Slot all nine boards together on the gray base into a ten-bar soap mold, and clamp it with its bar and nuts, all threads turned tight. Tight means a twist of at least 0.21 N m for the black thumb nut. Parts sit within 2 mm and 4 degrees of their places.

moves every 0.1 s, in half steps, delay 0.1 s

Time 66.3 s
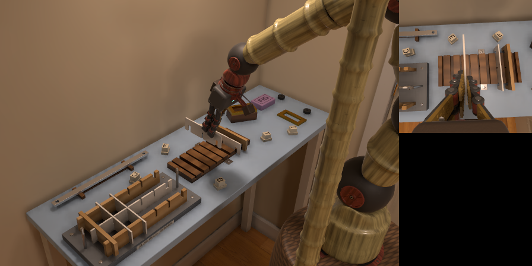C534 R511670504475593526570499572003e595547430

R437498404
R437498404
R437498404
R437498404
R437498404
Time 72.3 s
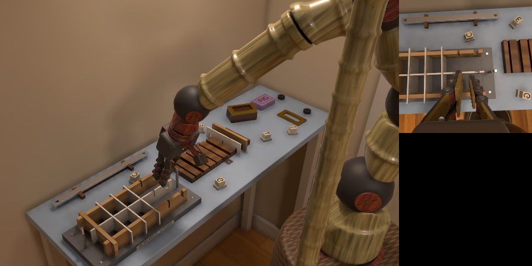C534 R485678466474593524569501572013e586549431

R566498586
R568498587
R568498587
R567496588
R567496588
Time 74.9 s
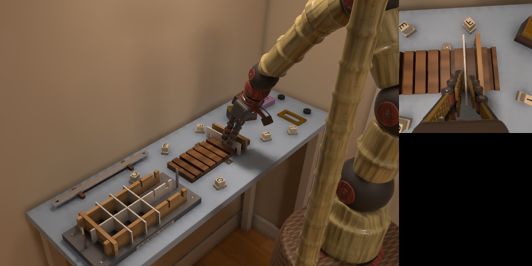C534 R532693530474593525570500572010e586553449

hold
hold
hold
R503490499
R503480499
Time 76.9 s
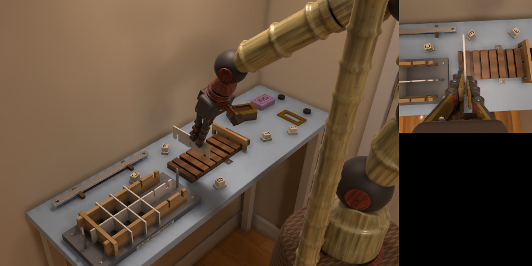C534 R502668487474593526569499572003e597547428

R439500408
R439502408
R440510411
R448522422
R461534440
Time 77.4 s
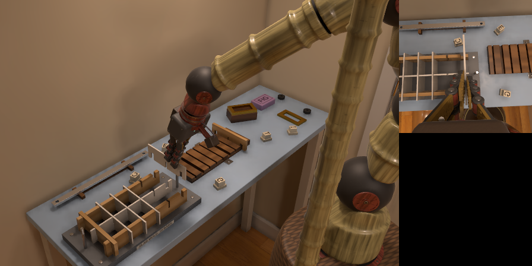C534 R485670464474593526569499572003e588548429

R475536460
R489526478
R497514492
hold
hold
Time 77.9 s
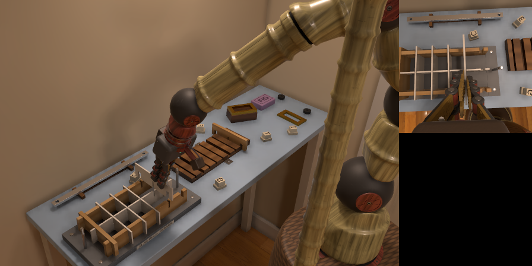C534 R480677457474593525569500572003e582550429

hold
R503502499
R502508501
R502512501
R503512499
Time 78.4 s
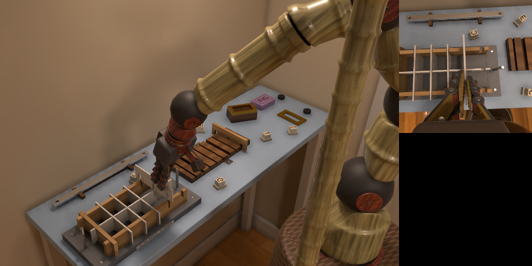C534 R480679458474593525569500572003e581550429

R503514499
R504516497
R503518499
R503516499
R503514499
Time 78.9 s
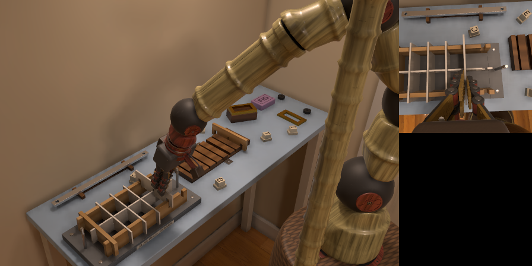C534 R480684458474593525569500572003e578552430

R503512499
R503514499
R503516499
R503516499
R503512499
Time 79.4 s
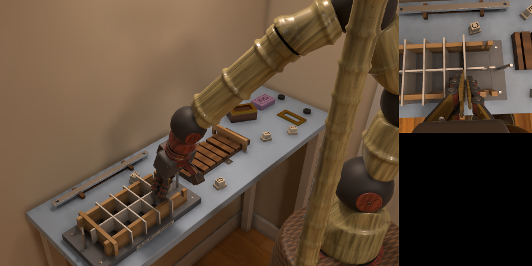C534 R480689458474593525569500572003e575553430

R503508499
R503504499
hold
R503500499
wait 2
R503500499500500500510
R503500499499500502507
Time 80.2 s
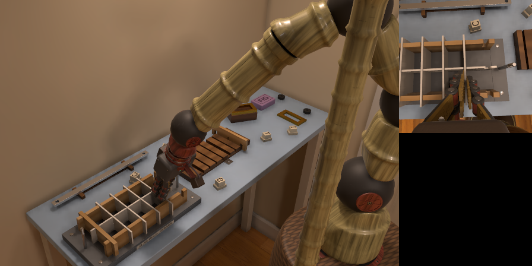C534 R480690457474593525569500572003e574554430

hold
hold
hold
hold
hold
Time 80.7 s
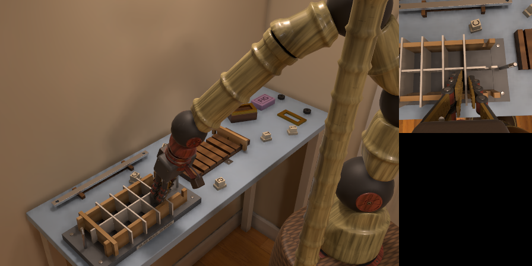C534 R480691457473593525569501572013e574554430

hold
hold
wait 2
R503484499500500500505
R505468503
R513446514
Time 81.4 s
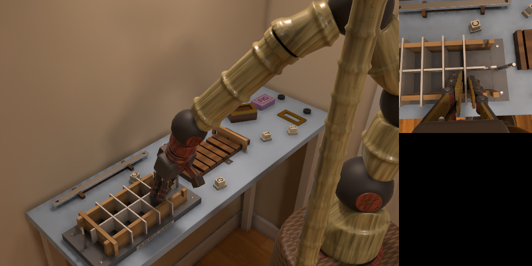C534 R480688458473593525569501572013e576553430

R524434528
R539440547
R550456564
R557476577
R561490583
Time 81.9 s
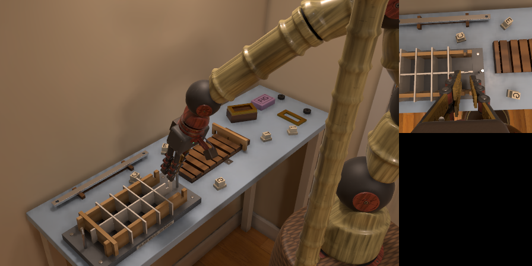C534 R490676471472593524569502572018e590548430

R566498586
R565498587
R568498587504502497500
R566498586
R566498586
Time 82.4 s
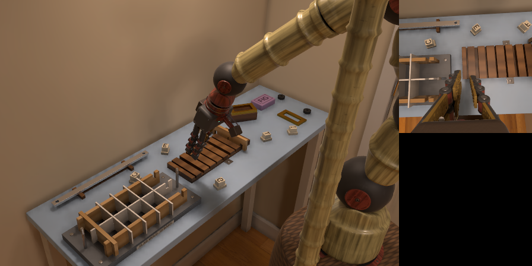C534 R507676494473593525569501572018e594547430

R567498588
R567498588
R567498588
R568498587
R566500586
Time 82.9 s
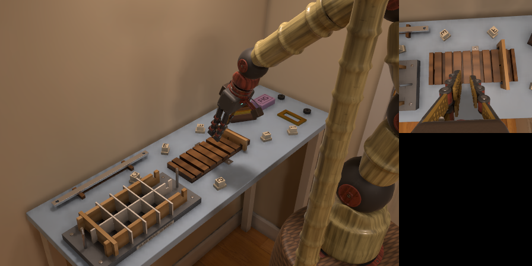C534 R524676517473593524569501572018e593547434

R563510584
R557526577
R548544560
R533554544
R521558524
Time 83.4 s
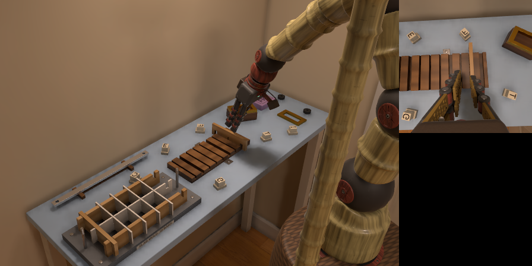C534 R536684535473593525569501572018e590551446

R512550511
R506536501
R503520499
hold
hold
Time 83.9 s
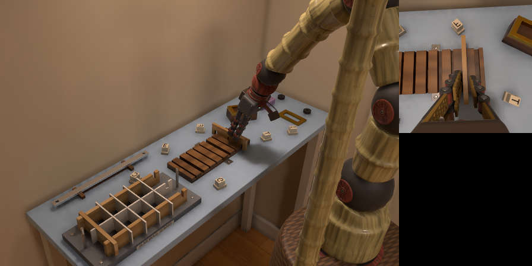C534 R538693536474593525569500572018e587553452

hold
R501498498500500500482
hold
R503498499
hold
hold
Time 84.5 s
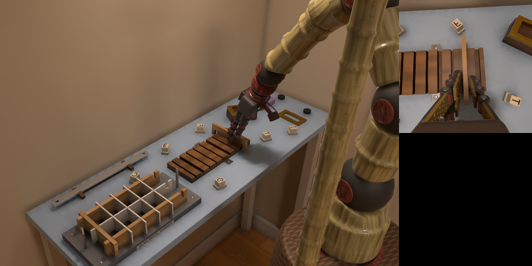C534 R538693536474593525570500572012e587554452

hold
hold
hold
R503492499
R503482499
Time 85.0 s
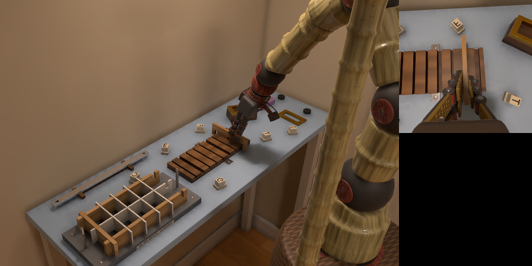C534 R538693536474593525570500572009e587553452

R501460498
R500434496
R497414489
R490408479
R478418464
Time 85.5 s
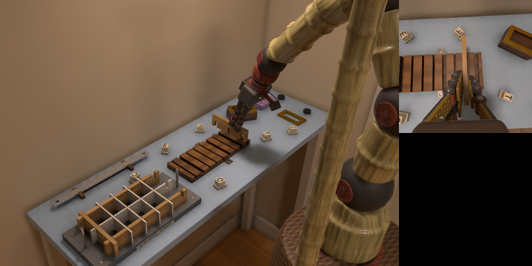C534 R537679535474593526570500572009e592549441

R465436446
R452458431
R445478418499498502500
R441492413
R440496411
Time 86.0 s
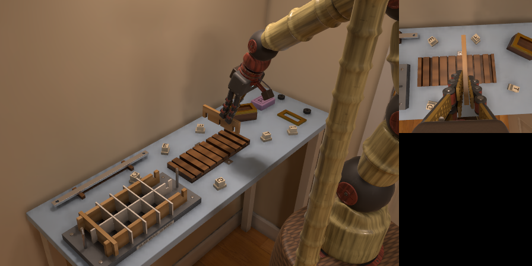C534 R525667518474593526569499572009e597546429

R440498411
R441498409
R440498411
R441498409
R441498409
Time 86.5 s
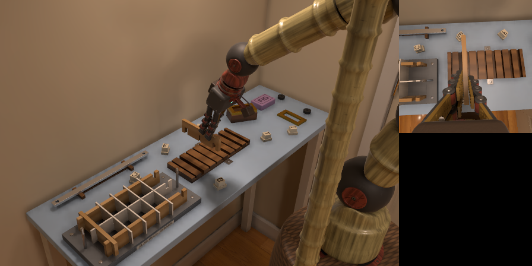C534 R509667495474593527569499572009e600546427

R439498408
R440504411
R444514417
R452528428
R464538443
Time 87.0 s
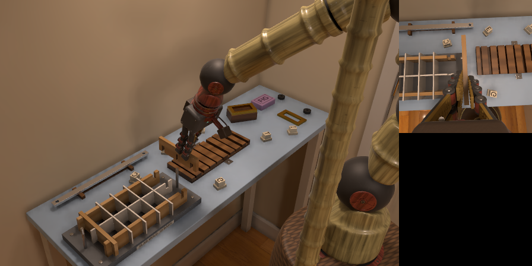C534 R493669473474593526569499572009e594547429

R479538462
R492530480
R497514492
R503504499499500502500
hold
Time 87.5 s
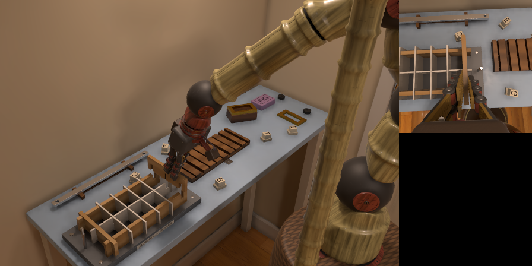C534 R489677466473593525569500572009e589549430

hold
hold
R501502498
R501506498
R503510499
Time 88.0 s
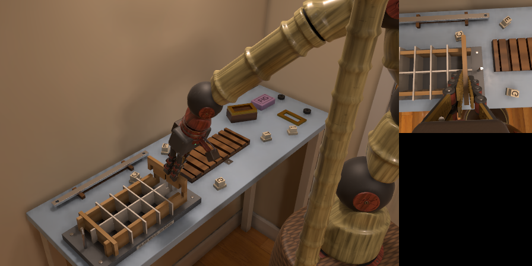C534 R489678466473593525569500572009e588549430

R503510499
R503514499
R503516499
R503518499
R503516499
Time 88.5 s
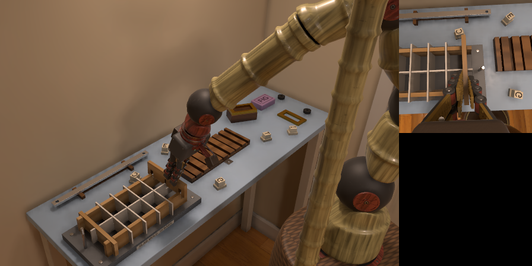C534 R489683466473593525569500572009e585550430

R503514499
R503512499
R503514499
R503516499
R503514499
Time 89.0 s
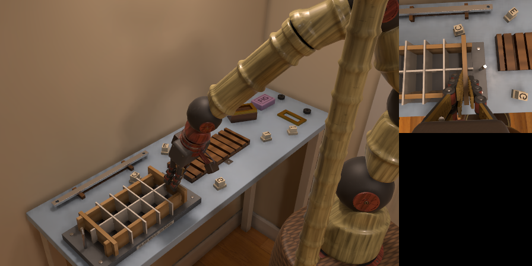C534 R489688466473593525569500572009e582551431

R503512499
R503508499
R503504499
R503500499
hold
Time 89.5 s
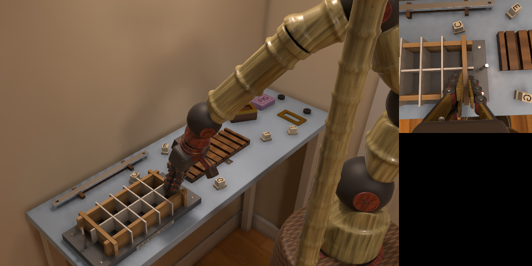C534 R489690466473593525569500572009e580552432

hold
R503498499500500500510
R503498499500500500509
hold
hold
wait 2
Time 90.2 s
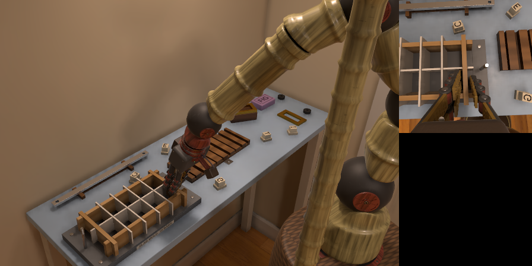C534 R489690466473593525569500572019e580552432

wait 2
R503482499499500502512
R499466502500498500500
R493442510499488497500
R484430519498476495500
R470434532497464492500
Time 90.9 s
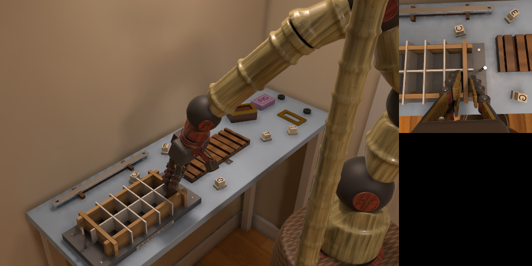C534 R487682468473593523565500576024e584549431

R461450541496456491500
R457472545497450492500
R458486546498448495500
R459494544497448496500
R458494546497448496500
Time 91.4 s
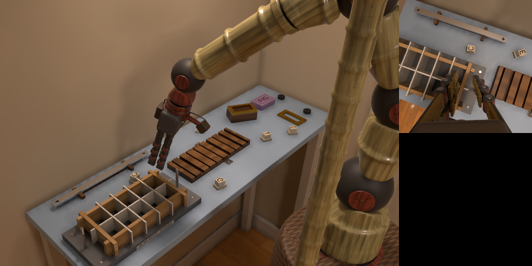C534 R476674479473596508528500596031e574549439

R458496546498448499500
R459498544499448502500
R459496544498448504500
R457496543497446505500
R457496545496448507500
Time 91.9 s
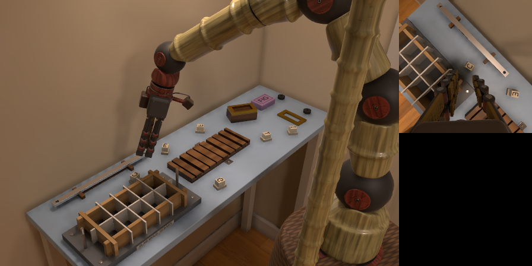C534 R465673491473596492481503598031e560555451

R458500546498450508500
R460510542497450510500
R462526539497454510500
R467548535499460511500
R473562531499466511500
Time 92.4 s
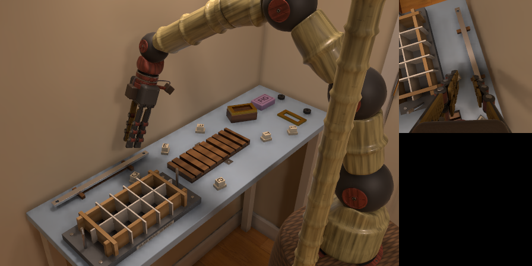C534 R453678503473593476440503580031e547566465

R483554520498476508500
R491534513499486506500
R498512504502494505500
R503500499501498503500
hold
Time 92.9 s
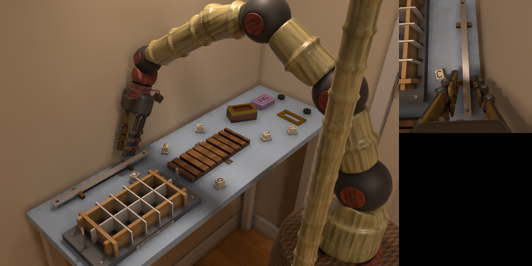C534 R449689507473592471428500569031e542573471

hold
R495500493
R486504484
R473508470
R465512459
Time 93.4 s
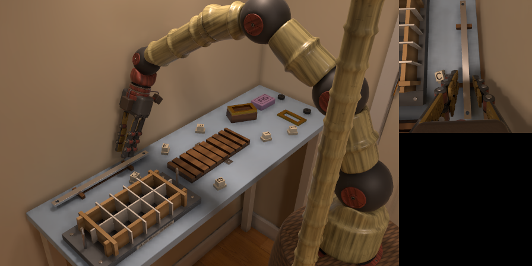C534 R447689505473592471428501569031e539574470

R458518451
R456522450502500501500
R463522458
R472522467
R483522480
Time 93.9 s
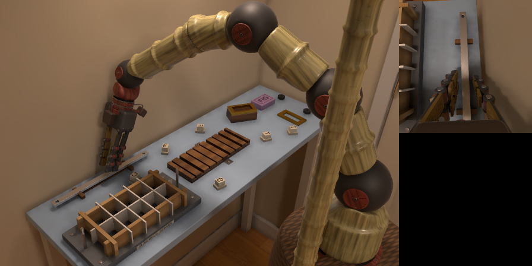C534 R436696493473592472428500569030e532578466

R491522486
R497516492
R498510495
hold
hold
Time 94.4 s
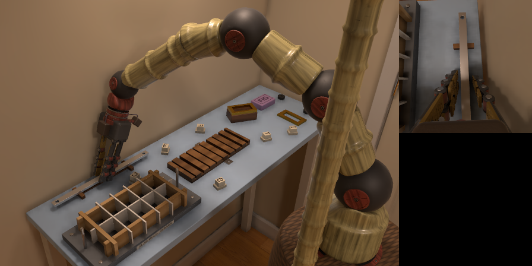C534 R433701491473592472428500569031e530580466

hold
hold
hold
R503496499500500500470
hold
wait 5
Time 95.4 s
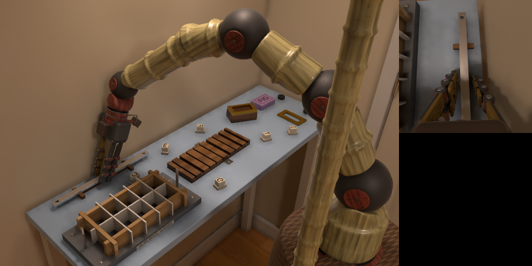C534 R433701491473592472428500569027e530580466

hold
hold
hold
hold
hold
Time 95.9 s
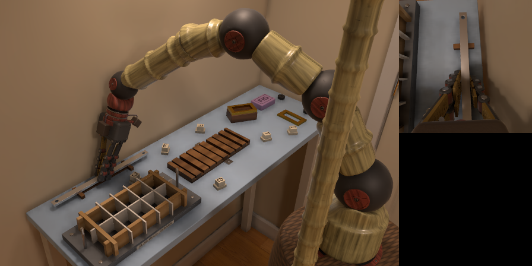C534 R433701491473592472428500569018e530580466

R503492499
R504482497
R505466494
R511448488
R523442473
R535446453
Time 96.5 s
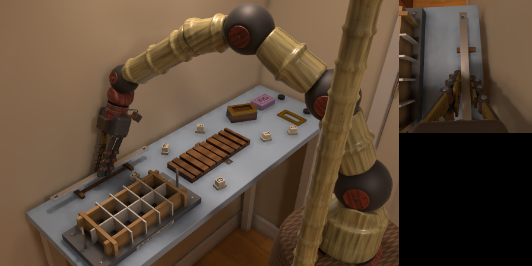C534 R435692488473592472428500569018e534575463

R547456434
R554464422
R557470419
R557472419
R559472420
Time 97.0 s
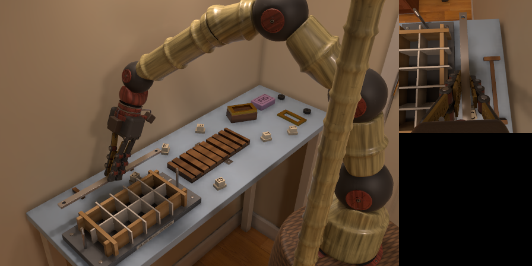C534 R448684469472592472428499569018e548562451

R557470419
R555474425
R547480434
R536488451
R521494473498500499500
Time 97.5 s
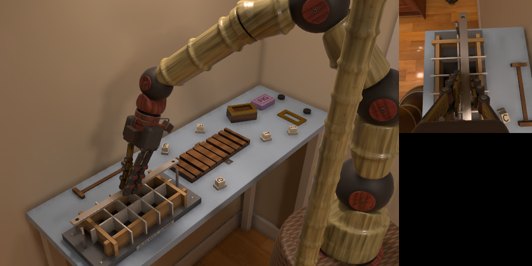C534 R461679451472592472428499569018e561555441

R509498487
hold
R503496499
hold
hold
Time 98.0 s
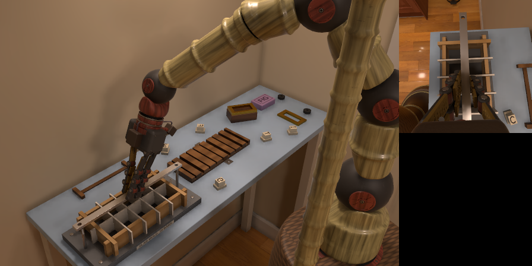C534 R462679449473592471428500569018e562555440

hold
R504500500
R505506503
R505508503
R504508500
R504510497
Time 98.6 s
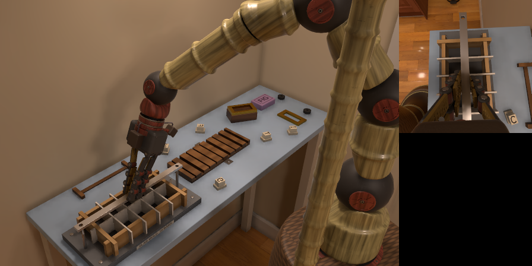C534 R462681450473592471428500569018e561555441

R504512497
R503514499
R503512499
R503508499
R503502499
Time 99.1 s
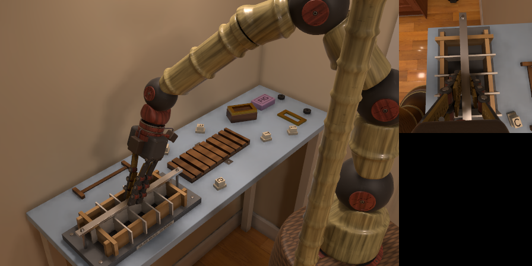C534 R462685450473592471428500569018e559557441

R502500501
R500500500
R503502499
R504502497
R504502497
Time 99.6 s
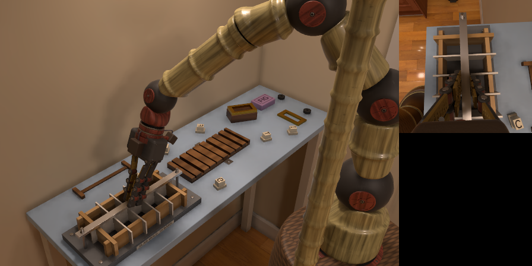C534 R462687450473592471428500569018e558557442

R503502499
Re483500507
hold
hold
hold
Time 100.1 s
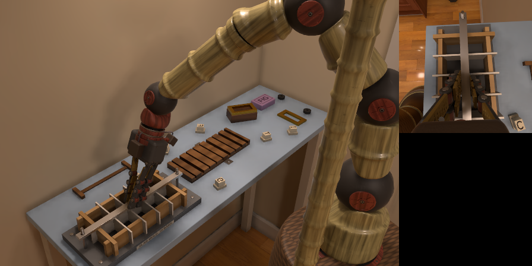C534 R462688450473592471428500569018e558557442

R503498499500500500510
hold
hold
hold
hold
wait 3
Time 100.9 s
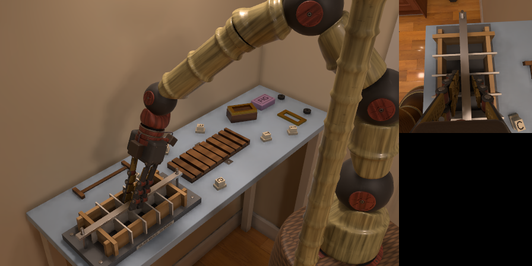C534 R462688450473592471428500569028e557557442

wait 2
R504484500500500500516
R509468505500502500500
R522450518499508497500
R540444532497516492500
R557454552497524489500
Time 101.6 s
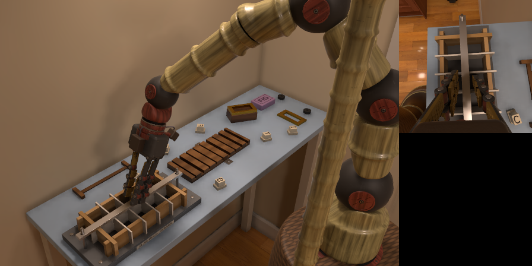C534 R465681452473592472431502572037e564554441

R572472566496530487500
R581488575496534487500
R581494578496536487500
R584498577497536485500
R584498577497536485500
